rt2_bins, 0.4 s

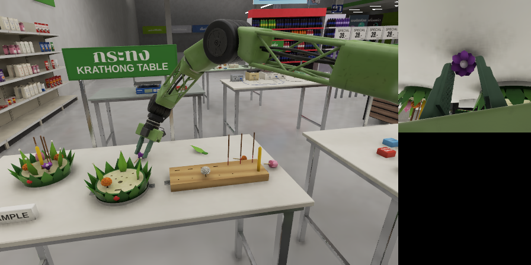R 1138 45 17, 8 52 -85, -96 -19 -21, 34. Base. Camera 327 597 490, 60 -71 -36, -77 -63 -3

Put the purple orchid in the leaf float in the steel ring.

0 127 128 140 127 127 128 182 128 128 128
